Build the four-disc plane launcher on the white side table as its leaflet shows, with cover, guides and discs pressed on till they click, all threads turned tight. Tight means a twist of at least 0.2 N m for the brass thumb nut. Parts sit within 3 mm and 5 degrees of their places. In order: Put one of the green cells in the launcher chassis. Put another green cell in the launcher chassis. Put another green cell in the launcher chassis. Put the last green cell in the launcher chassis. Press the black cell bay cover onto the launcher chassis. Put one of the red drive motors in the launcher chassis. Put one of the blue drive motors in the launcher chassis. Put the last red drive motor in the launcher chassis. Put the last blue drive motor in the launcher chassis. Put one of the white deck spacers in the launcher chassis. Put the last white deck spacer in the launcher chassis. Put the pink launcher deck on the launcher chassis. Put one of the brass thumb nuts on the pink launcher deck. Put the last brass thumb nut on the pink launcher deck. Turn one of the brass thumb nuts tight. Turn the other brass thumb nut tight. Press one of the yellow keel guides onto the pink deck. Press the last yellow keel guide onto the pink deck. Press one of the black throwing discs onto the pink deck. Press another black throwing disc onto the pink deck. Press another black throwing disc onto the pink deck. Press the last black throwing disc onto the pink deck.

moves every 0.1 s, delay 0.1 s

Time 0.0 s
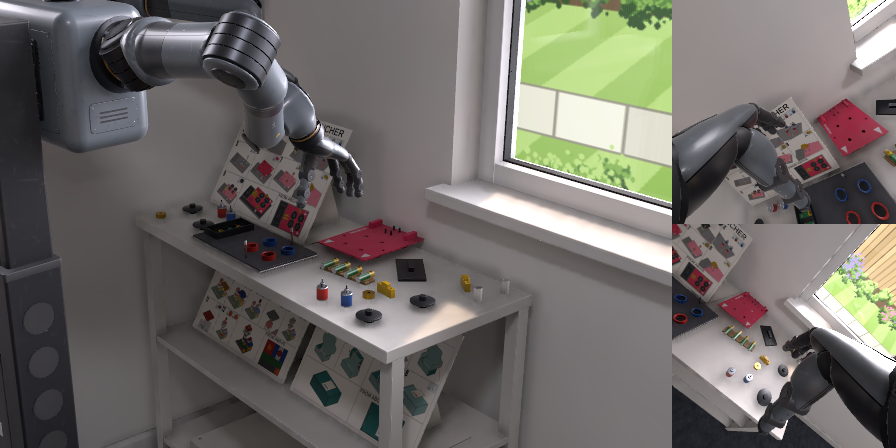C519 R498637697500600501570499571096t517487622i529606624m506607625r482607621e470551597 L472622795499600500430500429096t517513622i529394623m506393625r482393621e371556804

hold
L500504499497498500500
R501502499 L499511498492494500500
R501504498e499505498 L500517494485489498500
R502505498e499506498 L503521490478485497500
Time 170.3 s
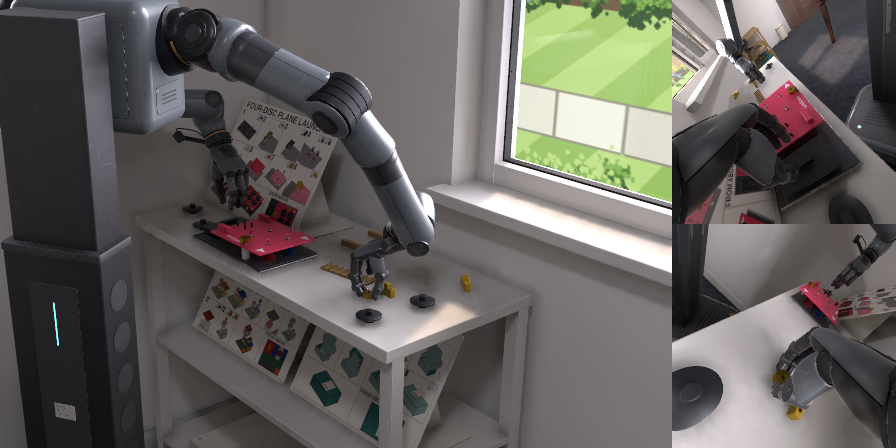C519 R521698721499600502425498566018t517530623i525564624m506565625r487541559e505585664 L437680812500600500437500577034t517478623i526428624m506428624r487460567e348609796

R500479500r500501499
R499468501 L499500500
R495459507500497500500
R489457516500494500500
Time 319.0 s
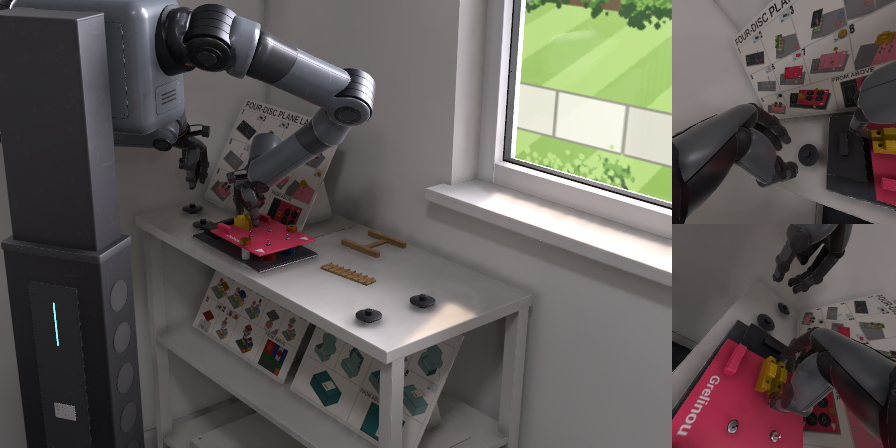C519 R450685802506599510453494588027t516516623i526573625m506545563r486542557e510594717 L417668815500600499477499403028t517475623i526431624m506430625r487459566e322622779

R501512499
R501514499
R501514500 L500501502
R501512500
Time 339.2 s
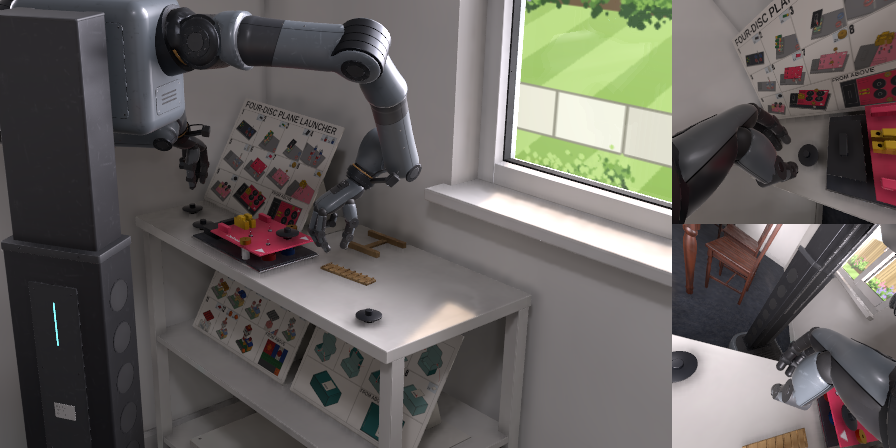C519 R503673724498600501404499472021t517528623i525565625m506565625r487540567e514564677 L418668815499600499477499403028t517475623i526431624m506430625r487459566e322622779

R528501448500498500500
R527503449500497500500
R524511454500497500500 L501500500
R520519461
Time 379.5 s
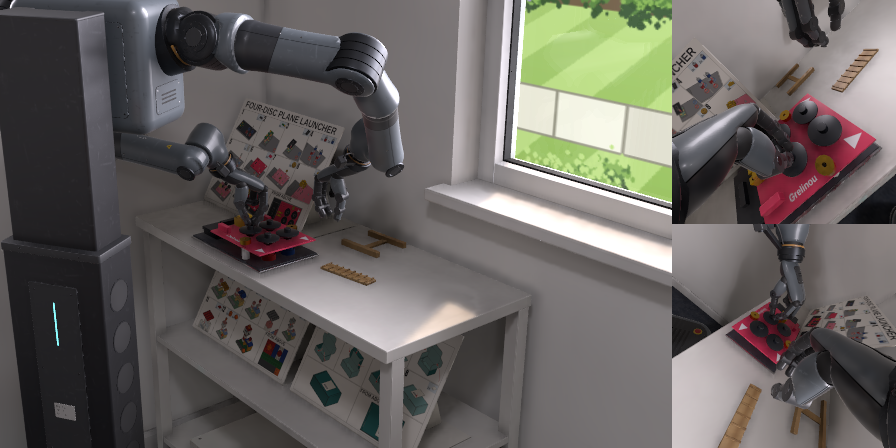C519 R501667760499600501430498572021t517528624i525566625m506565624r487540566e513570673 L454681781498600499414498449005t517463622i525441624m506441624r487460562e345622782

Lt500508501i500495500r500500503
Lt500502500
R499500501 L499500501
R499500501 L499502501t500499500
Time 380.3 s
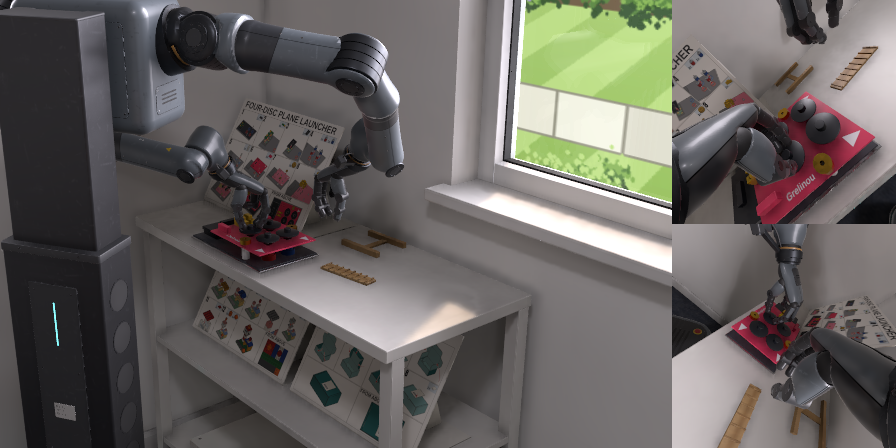C519 R500667760499600501430498572021t517528624i525566625m506565624r487540566e513570673 L454683781498600499414498449022t517472623i525434625m506434624r487460566e344622782

Lt500497500i500503500m500503500
L500501500t500495500i500505500m500505500
hold
Lt500496500i499506500m500505500
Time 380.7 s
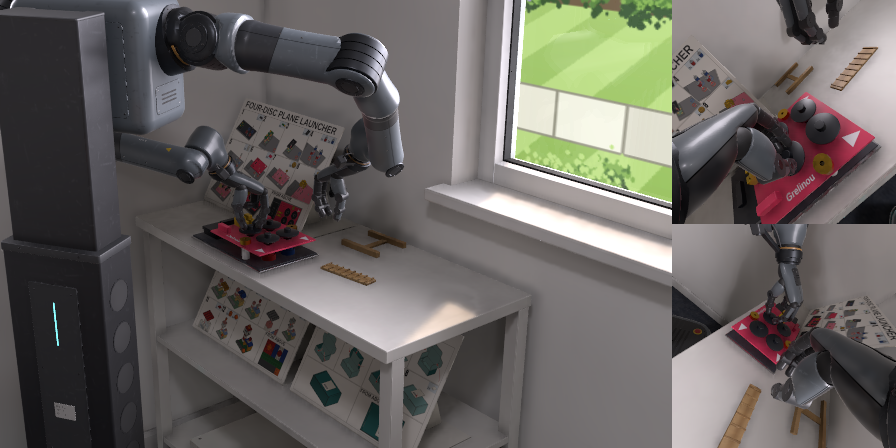C519 R500667760499600501430498572021t517528624i525566625m506565624r487540566e513570673 L454683781498600499414498449018t517470624i525436625m506436625r487460566e344622782

Lt500496500i499506500m500505500
Lt500501500i499506500m500505500
Li499507500m500501500
L500501500i499507499
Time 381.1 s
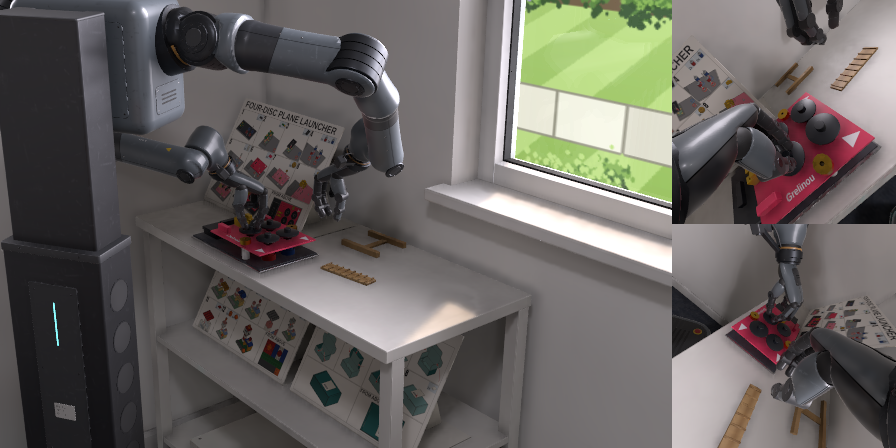C519 R500667760499600501430498572021t517528624i525566625m506565624r487540566e513570673 L454683781498600499414498449010t517468624i524442625m506442625r487460566e345622782

R500500499 Lt500495499i500503499m500502499
Lt501490498i500504498m500505498r500500498
R500499500 Lt501485496i500506497m500507497r500500497
Li499507497m500507497
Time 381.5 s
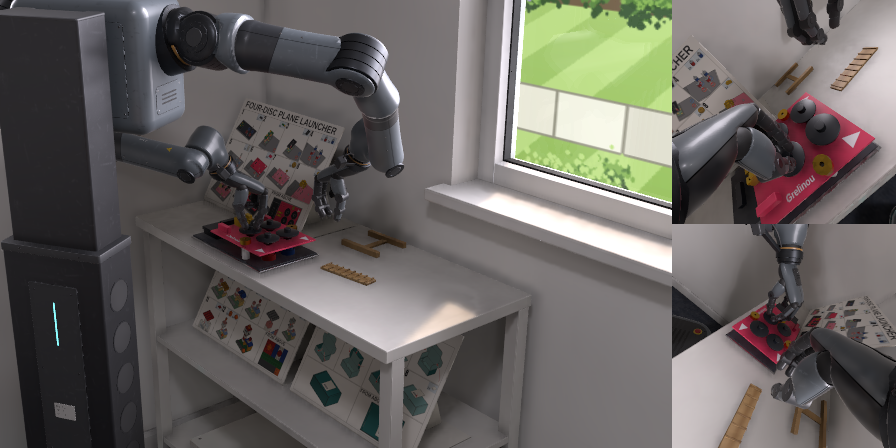C519 R500668760499600501430498572021t517528624i525566625m506565624r487540566e513570673 L454683781498600499414498449009t517468624i524444625m506442625r487460566e345623782

Lt501489497r500500497
Lt501491498i500505498m500506498r500500497
Lt501490497
Lt501488496i500506498m500507497r500500497
Lt502486496
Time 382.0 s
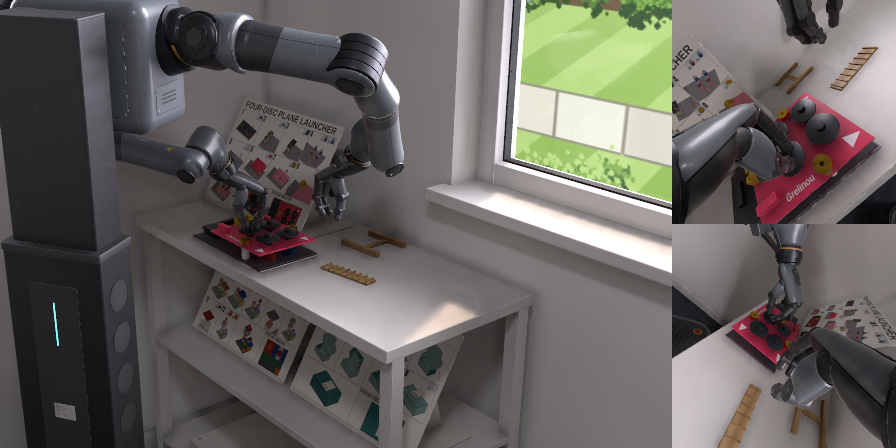C519 R501667760499600501430498572021t517528624i525566625m506565624r487540566e513570673 L454683781498600499414498449007t517467624i524445624m506443625r487460561e345622782

Lr500499497
L500502500
L500503500t501487496r500499498
L500507500
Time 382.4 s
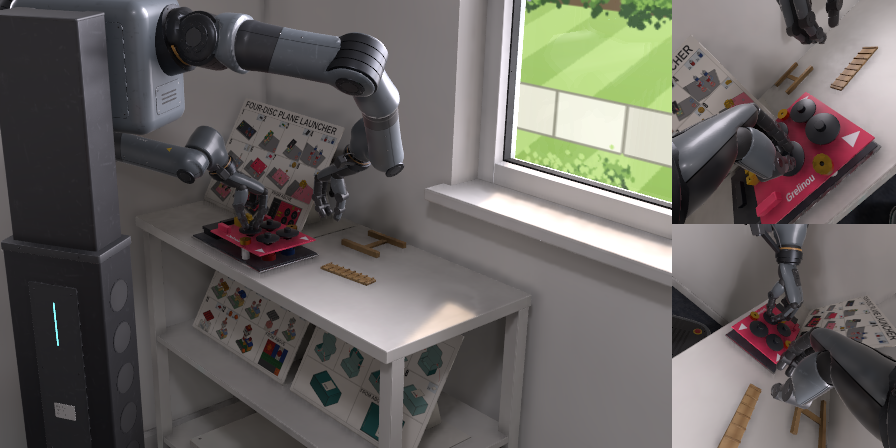C519 R500667760499600501430498572021t517528624i525566625m506565624r487540566e513570673 L454683781498600499414498449006t517466624i524445625m506443625r487459558e345622782

L499511500
L499515500r500499499
L499518501
L498519501
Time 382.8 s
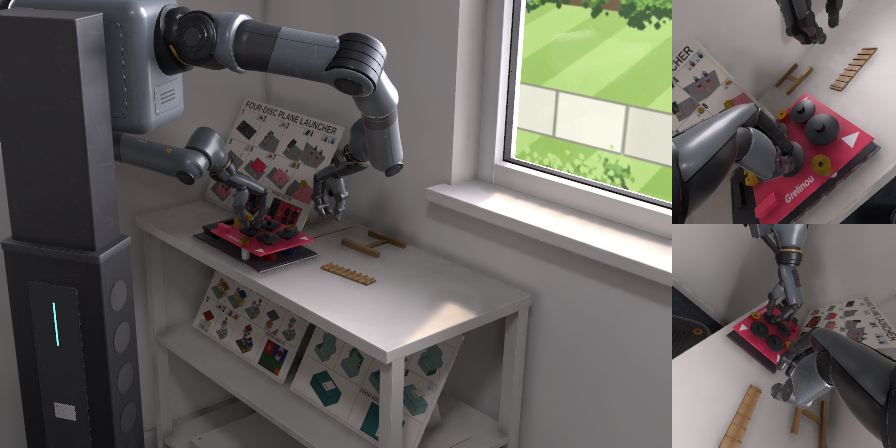C519 R500667759499600502430498572021t517528624i525566625m506565624r487540566e513570673 L454683781499600499414499449006t517467624i524445624m506443624r487458557e345623781

L498518501
L498512501
L498506501
L498501501
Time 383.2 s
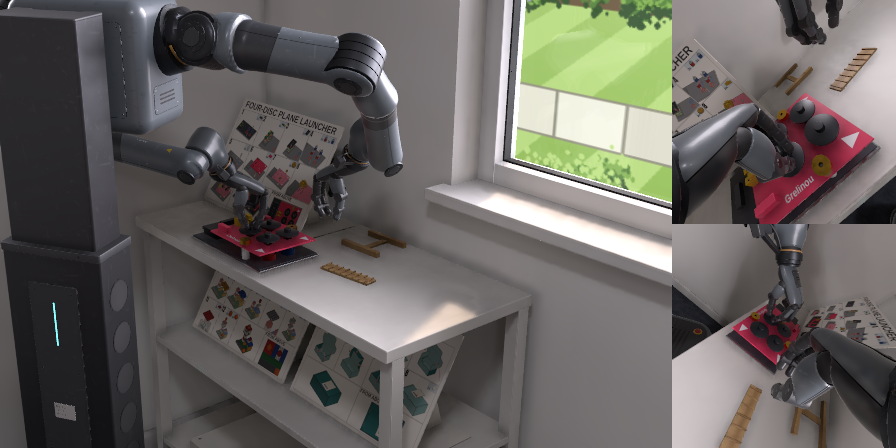C519 R500667759499600502430498572021t517528624i525566625m506565624r487540566e513570673 L454683781499600499414498449007t516467623i524446624m506443624r486457556e345623781

L498498500
L499497500
R499499500 L499498500t501488497m500506497e500497503
R499500500 Lt501490497i500505498m500506497
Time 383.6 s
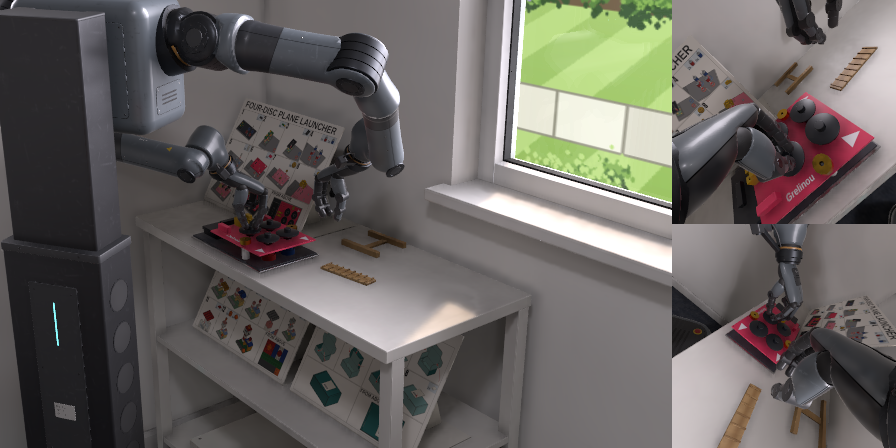C519 R501667760499600501430498572021t517528624i525566625m506565624r487540566e513570673 L454683781498600499414497449006t517467623i524445625m506443625r486457556e345623781

Lt501489497m500507497
Lt501491498m500506498
Lt500497499i500502499m500502499
Lt500501500i500499500m500499500
Lt500501500i500499500m500499500
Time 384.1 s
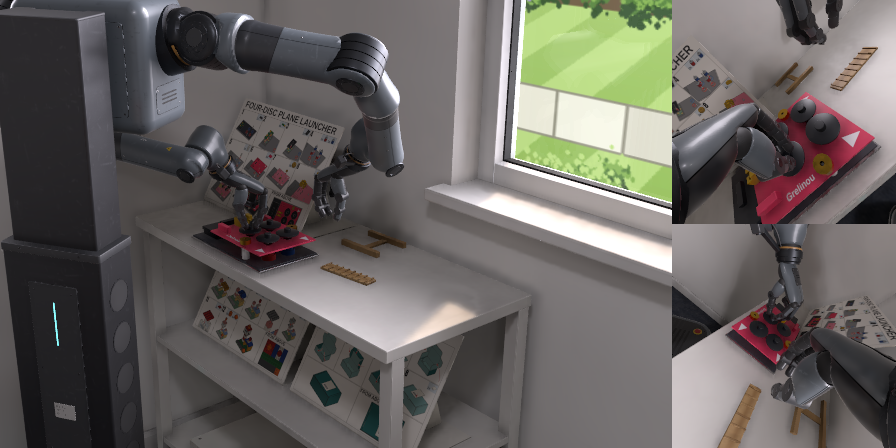C519 R500667760499600501430498572021t517528624i525566625m506565624r487540566e513570673 L454683781498600499414498449007t517467624i524445625m506442625r486457556e345622782

Lt500502500i500498500m500498500
Lt500502500i500498500m500498500
Lt500505500i501493500m500494499r500501502
Lt500504500i501492500r500501505
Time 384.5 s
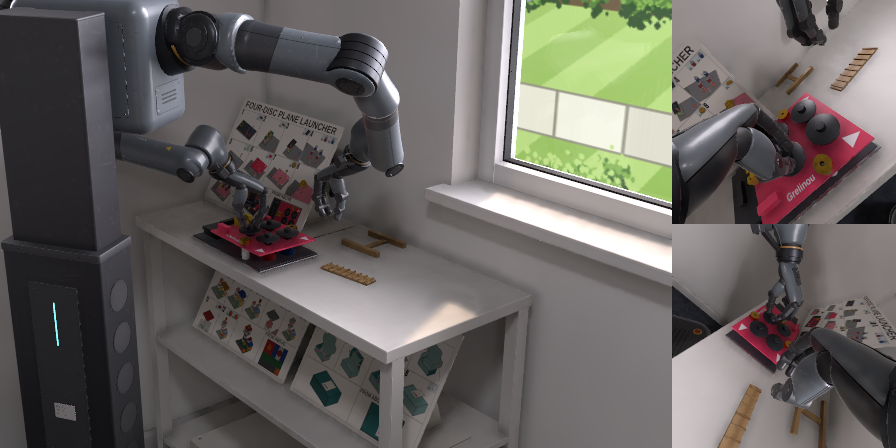C519 R500667760499600501430498572021t517528624i525566625m506565624r487540566e513570673 L454683781498600499414498449011t516469624i524443625m506440625r486457556e345622782

R500500499 L500500500t500502500r500501505
Lr500501505
L500499500r500501505
L500495500r500501505
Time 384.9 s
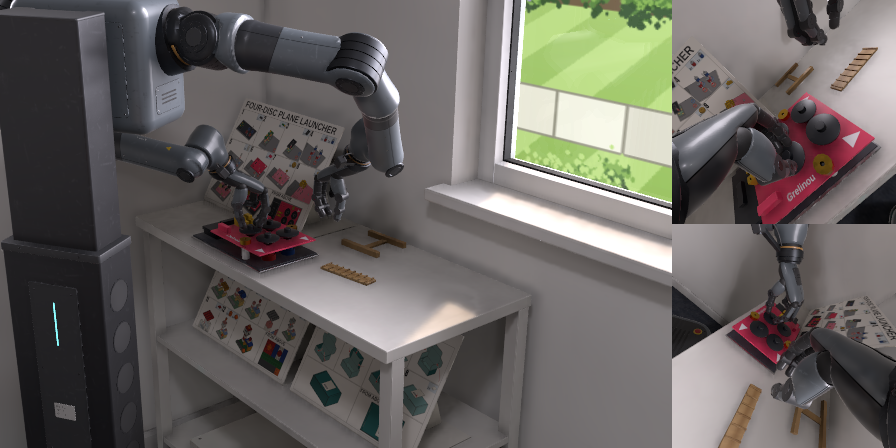C519 R500667760499600501430498572021t517528624i525566625m506565624r487540566e513570673 L454682781498600499414498449021t516473624i525435625m506435624r487459561e345622782

L500490500
L499481499
L497472497
L489468491
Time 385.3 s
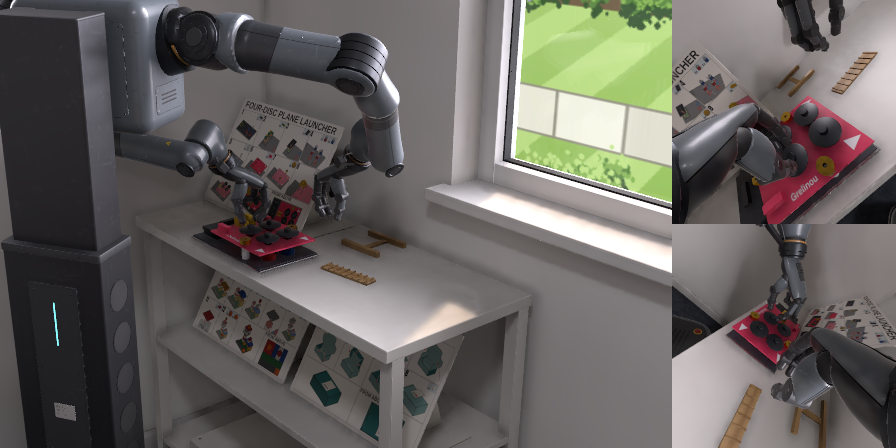C519 R500667760499600501430498572021t517528624i525566625m506565624r487540566e513570673 L453678781498600499414498449022t516472624i525434625m506434624r487460566e344621783

L481469484
L476473480e482498503
L475478480
L480485484
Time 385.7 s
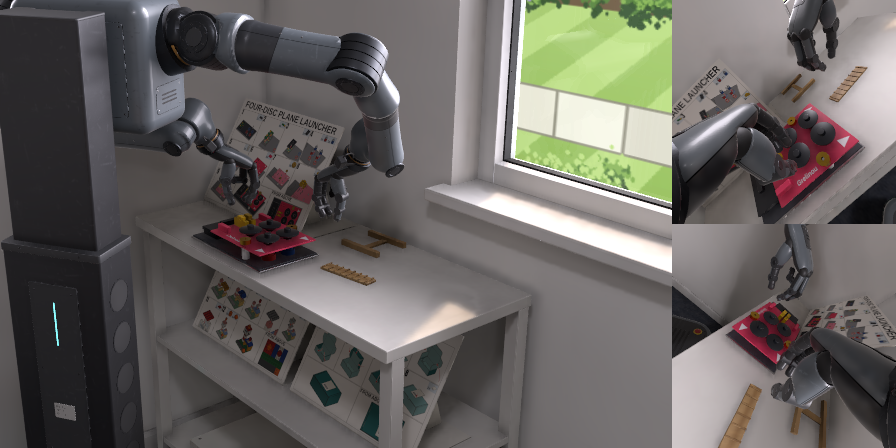C519 R500667760499600502430498572021t517528624i525566625m506565624r487540566e513570673 L447665775498600499414498449022t516472624i525434625m506434624r487460567e338620784

R500500501 L486490489
L493495494
hold
L499500500
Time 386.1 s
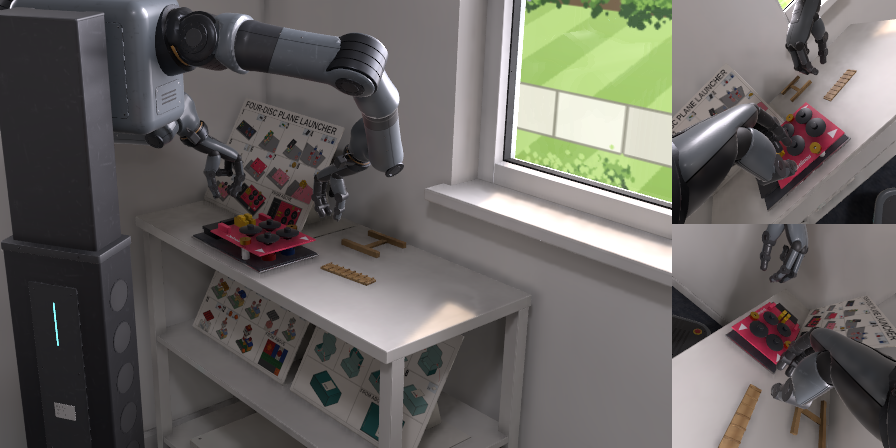C519 R500667760499600501430498572021t517528624i525566625m506565624r487540566e513570673 L440660770498600499414498449022t516472624i525434625m506434624r487460567e334621784

hold
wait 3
L501500500
hold
hold
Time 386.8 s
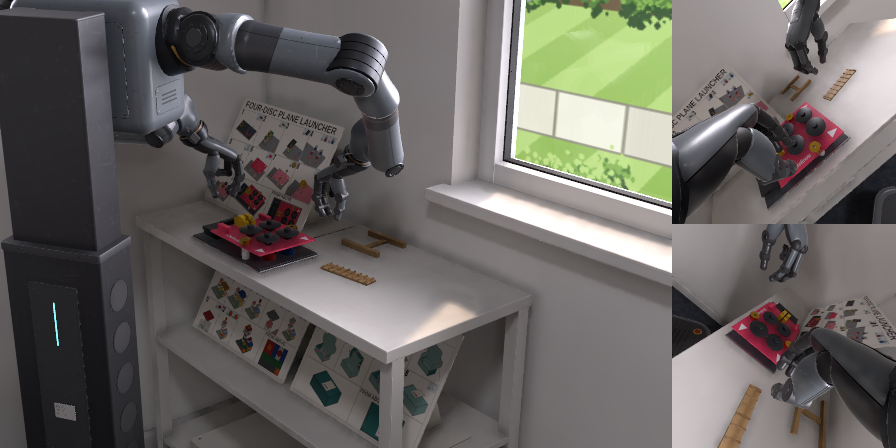C519 R500667760499600501430498572021t517528624i525566625m506565624r487540566e513570673 L440660770498600499414498449022t516472624i525434625m506434624r487460567e334621784

hold
hold
hold
hold
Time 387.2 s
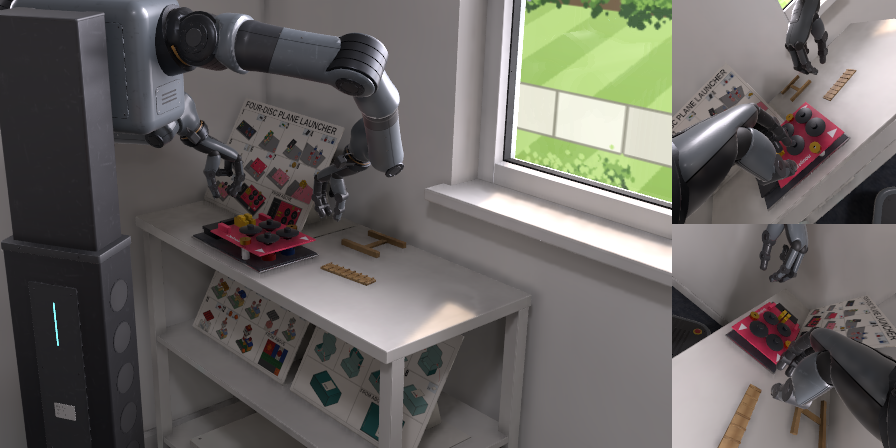C519 R500667760499600501430498572021t517528624i525566625m506565624r487540566e513570673 L440660770498600499414498449022t516472624i525434625m506434624r487460567e334621784

hold
hold
hold
hold
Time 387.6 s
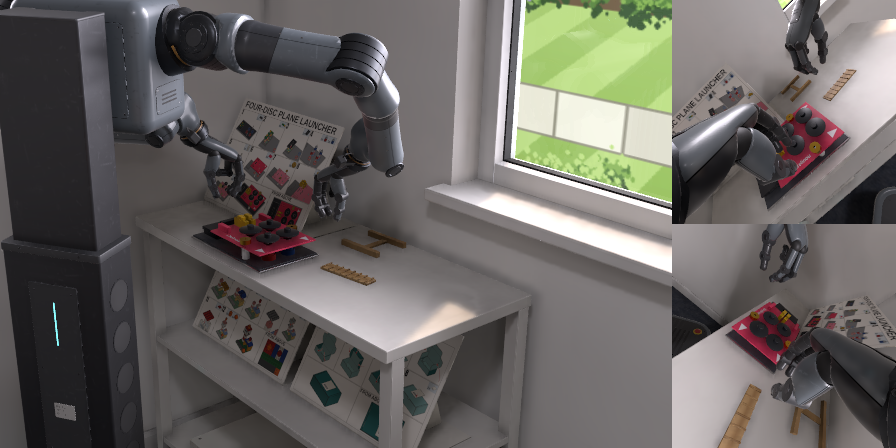C519 R500667760499600501430498572021t517528624i525566625m506565624r487540566e513570673 L440660770498600499414498449022t516472624i525434625m506434624r487460567e334621784

done
